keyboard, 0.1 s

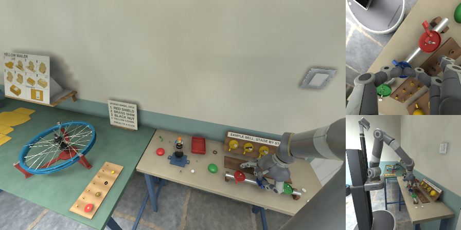R 428 664 325, -1 100 3, -35 -4 94, 1, tips 0 -14 158, 30 96 176, 0 10 160, -30 94 177. Base. Camera 735, 0 62 78, 100 0 0

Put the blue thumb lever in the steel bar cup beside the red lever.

> x1
